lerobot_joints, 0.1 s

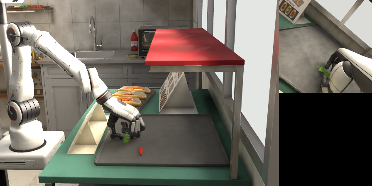R joints 31 2 116 26 42 -71, 564 -187 2, 0 0 -100, 100 8 0, 13, tips 24 41 154, 25 89 156, 9 61 98, -14 57 88, -30 57 79. Torso joints 341. Base. Camera 720 -1406 540, -8 96 -27, 100 8 -2
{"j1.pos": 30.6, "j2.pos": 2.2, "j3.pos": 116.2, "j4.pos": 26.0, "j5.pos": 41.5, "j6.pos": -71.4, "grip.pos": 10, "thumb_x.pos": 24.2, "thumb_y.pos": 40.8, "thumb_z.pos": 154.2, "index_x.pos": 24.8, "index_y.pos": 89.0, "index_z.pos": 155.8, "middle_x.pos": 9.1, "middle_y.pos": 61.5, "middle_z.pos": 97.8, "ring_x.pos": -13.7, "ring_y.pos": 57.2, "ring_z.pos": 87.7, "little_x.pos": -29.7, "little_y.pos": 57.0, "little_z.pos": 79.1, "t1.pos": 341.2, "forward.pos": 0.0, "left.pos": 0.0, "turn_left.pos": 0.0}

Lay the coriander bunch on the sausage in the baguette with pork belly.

{"j1.pos": 30.6, "j2.pos": 2.1, "j3.pos": 116.2, "j4.pos": 25.8, "j5.pos": 41.6, "j6.pos": -71.3, "grip.pos": 0, "thumb_x.pos": 24.2, "thumb_y.pos": 44.8, "thumb_z.pos": 153.2, "index_x.pos": 24.8, "index_y.pos": 85.0, "index_z.pos": 154.8, "middle_x.pos": 9.1, "middle_y.pos": 61.5, "middle_z.pos": 93.8, "ring_x.pos": -13.7, "ring_y.pos": 58.2, "ring_z.pos": 83.7, "little_x.pos": -29.7, "little_y.pos": 57.0, "little_z.pos": 76.1, "t1.pos": 341.2, "forward.pos": 0.0, "left.pos": 0.0, "turn_left.pos": 0.0}
